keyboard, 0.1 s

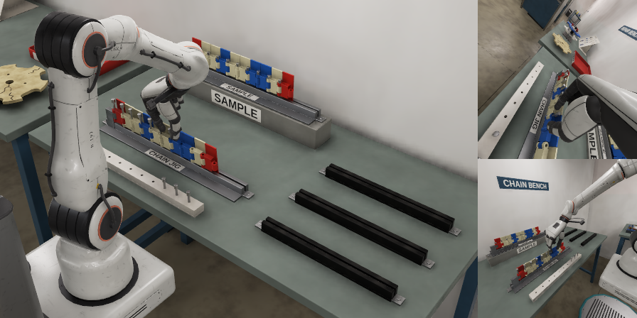R -205 969 1440, 12 99 11, -68 0 73, 18, tips 21 39 177, 22 95 178, 9 61 98, -14 57 86, -31 56 78. Base. Camera 1097, -1 60 80, 100 2 0

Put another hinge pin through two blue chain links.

> d1 f7 s21 z2 middle 0 -1 1 ring 0 0 1
